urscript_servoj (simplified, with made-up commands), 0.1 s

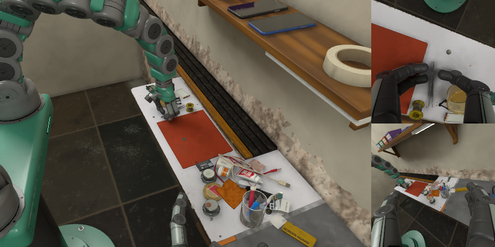R joints 37 11 24 21 27 29 -12, 542 -476 302, 59 75 -30, 69 -66 -28, 126, tips 0 -75 146, 12 74 147, -12 74 147. L joints 14 11 -28 27 -113 -16 85, 556 187 1, 0 0 -100, -46 89 0, 16, tips 0 17 129, 12 -16 131, -12 -16 131. Camera 432 -730 761, 16 74 -65, 98 -22 0
right: servoj([0.6526, 0.1985, 0.4193, 0.3586, 0.4783, 0.5030, -0.2085])
right: rq_move(0)
right: set_thumb([0.000, -0.075, 0.146])
right: set_index([0.012, 0.074, 0.147])
right: set_middle([-0.012, 0.074, 0.147])
left: servoj([0.2471, 0.1935, -0.4854, 0.4654, -1.9730, -0.2841, 1.4778])
left: rq_move(223)
left: set_thumb([0.000, 0.017, 0.129])
left: set_index([0.012, -0.016, 0.131])
left: set_middle([-0.012, -0.016, 0.131])

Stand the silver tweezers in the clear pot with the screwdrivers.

left: servoj([0.2429, 0.1944, -0.4837, 0.4670, -1.9685, -0.2810, 1.4732])
left: rq_move(222)
